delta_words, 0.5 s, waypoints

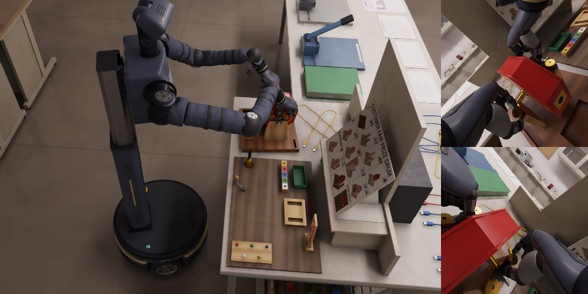R 332 1358 1497, 0 100 -2, 94 1 35, 17, tips 16 25 124, 15 69 126, 7 45 67, -10 42 60, -22 41 55. L 267 1358 1646, -2 100 0, -93 -1 38, 18, tips 15 -24 124, 15 -69 126, 6 -44 67, -10 -41 60, -22 -40 53. Base. Camera 1535, 1 73 69, 100 -2 0

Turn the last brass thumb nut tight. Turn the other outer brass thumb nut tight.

R right 1 away 1 ccw 43 close 1t499500500i500500500m500499507r499500504l500500503 L right 1 tipaway 1 ccw 43 close 1t500500500i500501499m500501506r500502505l501501506 B500500500
